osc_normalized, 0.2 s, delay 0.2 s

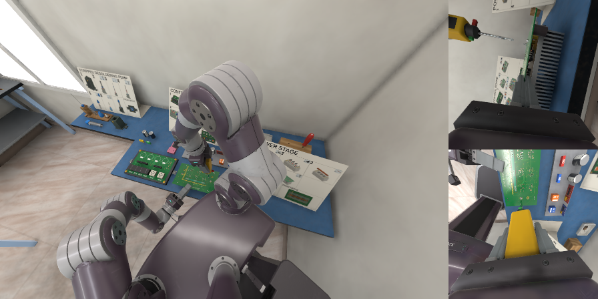R 236 -225 271, -19 -12 -97, 56 -83 0, 46. L 302 -126 72, 8 -100 1, 0 -1 -100, 2. Base. Head -49 57. Camera -13 -53 851, 36 -41 -84, -75 -66 0

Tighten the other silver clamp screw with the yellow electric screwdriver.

[0.238, 0.110, 0.004, -0.004, 0.006, 0.101, 0.23, 0.002, 0.000, -0.001, 0.000, 0.000, 0.000, 1.00, 0.000, 0.000, 0.000, 0.000, 0.000]
